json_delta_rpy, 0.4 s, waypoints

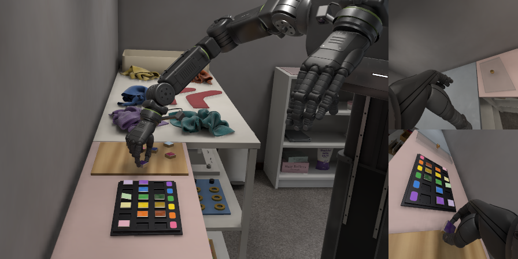R 343 -478 43, 0 -1 -100, 96 29 0, 13, tips 14 21 105, 13 55 106, 5 38 53, -9 36 47, -18 35 43. L 465 122 360, 0 0 -100, -100 0 0, 81, tips 13 10 103, 18 -89 104, 3 -90 105, -11 -90 102, -24 -88 86. Base. Camera 967 425 519, -64 -70 -32, -75 66 5

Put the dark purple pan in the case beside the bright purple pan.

{"right": {"position": {"x": 5.7, "y": 52.6, "z": 0.3}, "rotation": {"roll": 0.4, "pitch": 0.1, "yaw": 19.8}, "grip": 0.00, "thumb": {"thumb_x": 1.1, "thumb_y": 10.0, "thumb_z": -2.1}, "index": {"index_x": 0.4, "index_y": -9.3, "index_z": -3.2}, "middle": {"middle_x": 0.0, "middle_y": 0.0, "middle_z": -0.1}, "ring": {"ring_x": -0.1, "ring_y": 0.3, "ring_z": -0.4}, "little": {"little_x": 0.6, "little_y": -0.9, "little_z": 0.8}}, "left": {"position": {"x": 0.1, "y": 0.0, "z": -0.1}, "rotation": {"roll": -0.1, "pitch": 0.0, "yaw": 0.0}}, "base": {"forward": 0.3, "left": 0.2, "turn_left": 0.0}}
